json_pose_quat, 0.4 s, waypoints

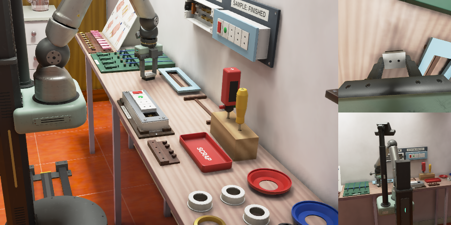R 432 160 27, 0 0 -100, 95 31 0, 49. Base. Camera -59 -1523 619, 30 86 -40, 95 -32 3
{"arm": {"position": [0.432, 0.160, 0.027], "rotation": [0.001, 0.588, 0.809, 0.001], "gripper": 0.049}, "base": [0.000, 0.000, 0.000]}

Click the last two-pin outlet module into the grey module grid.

{"arm": {"position": [0.422, 0.124, 0.060], "rotation": [-0.003, 0.601, 0.800, 0.001], "gripper": 0.037}}
